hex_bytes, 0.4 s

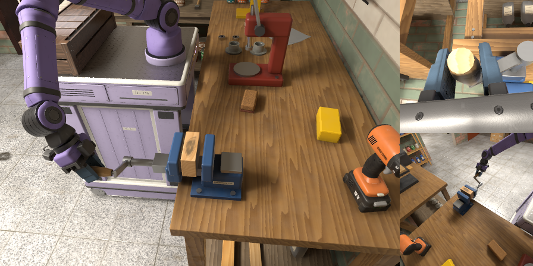R -306 593 466, 45 87 -20, 10 17 98, 30. Camera 1584, -2 69 72, 100 2 0

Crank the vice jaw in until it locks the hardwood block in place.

A57A1EC74800800800B5E
